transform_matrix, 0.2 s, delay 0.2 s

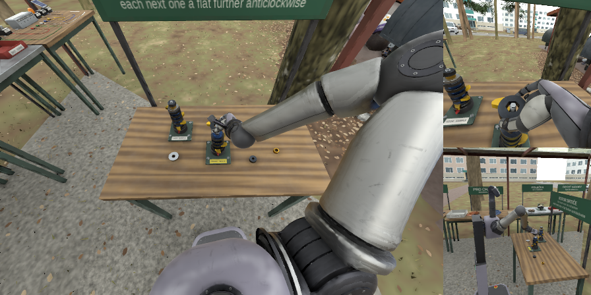R 507 -73 194, 42 56 -72, 80 -60 0, 33, tips 12 8 105, 12 70 105, 5 38 53, -8 36 47. Base. Head -11 57. Camera 120 -15 628, 54 -10 -84, -19 -98 0
matrix: 0.434 0.798 0.418 0.507 0.572 -0.603 0.556 -0.073 0.696 -0.002 -0.718 0.194; gripper: 0.033; thumb: 0.012 0.008 0.105; index: 0.012 0.070 0.105; middle: 0.005 0.038 0.053; ring: -0.008 0.036 0.047
base: 0.000 0.000 0.000
head: -0.192 0.988

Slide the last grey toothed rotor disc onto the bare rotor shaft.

matrix: 0.432 0.798 0.419 0.507 0.572 -0.602 0.557 -0.072 0.697 -0.001 -0.717 0.159; gripper: 0.018; thumb: 0.013 0.022 0.104; index: 0.013 0.056 0.104
head: -0.194 0.986
